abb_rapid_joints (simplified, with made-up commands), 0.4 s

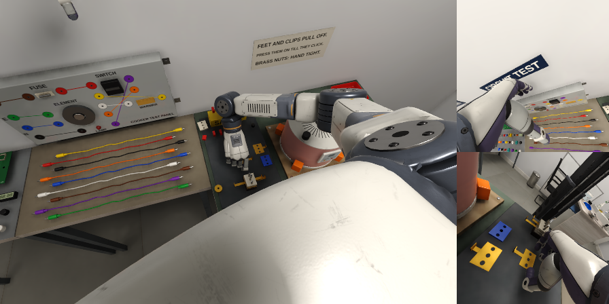R joints 38 43 -67 75 85 -93 -134, 393 -283 801, -1 0 -100, -94 34 0, 25, tips 16 19 106, 16 75 107, 6 43 74, -10 40 66, -21 39 60. L joints 99 7 -69 76 59 -98 61, 624 -35 1322, 0 0 -100, -100 0 0, 96, tips 15 12 123, 21 -106 124, 4 -106 125, -13 -107 122, -28 -104 102. Torso joints 828. Base. Head -34 60. Camera 105 -37 1522, 41 -28 -87, -56 -83 0
T_ROB_R: MoveAbsJ [38.3,42.5,-66.6,75.1,85.5,-92.9,-133.7], v10, fine, tool0;
T_ROB_R: g_MoveTo 25.1;
T_ROB_R: Set_thumb [16.2,19.2,105.9];
T_ROB_R: Set_index [16.5,75.2,107.4];
T_ROB_R: Set_middle [6.3,43.4,74.3];
T_ROB_R: Set_ring [-9.9,40.1,66.4];
T_ROB_R: Set_little [-20.8,38.9,59.8];
T_ROB_L: MoveAbsJ [99.1,7.4,-69.4,75.8,58.9,-97.7,61.2], v10, fine, tool0;
T_ROB_L: g_MoveTo 96.0;
T_ROB_L: Set_thumb [15.1,12.0,123.1];
T_ROB_L: Set_index [21.1,-105.7,124.2];
T_ROB_L: Set_middle [4.0,-106.2,125.3];
T_ROB_L: Set_ring [-12.5,-106.9,121.5];
T_ROB_L: Set_little [-28.1,-104.4,102.2];
Set_torso [828.2];
Set_base [0.0,0.0,0.0];
Set_head [-34.1,60.3];

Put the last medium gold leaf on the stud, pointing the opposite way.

T_ROB_R: MoveAbsJ [37.6,41.2,-66.6,72.4,84.8,-91.3,-134.7], v40, fine, tool0;
T_ROB_R: g_MoveTo 25.4;
T_ROB_R: Set_thumb [16.3,19.0,105.9];
T_ROB_R: Set_middle [6.3,43.4,75.1];
T_ROB_R: Set_ring [-10.0,40.2,66.7];
T_ROB_R: Set_little [-21.2,39.4,59.2];
T_ROB_L: MoveAbsJ [99.1,7.4,-69.4,75.7,58.9,-97.7,61.2], v10, fine, tool0;
Set_head [-34.2,60.2];
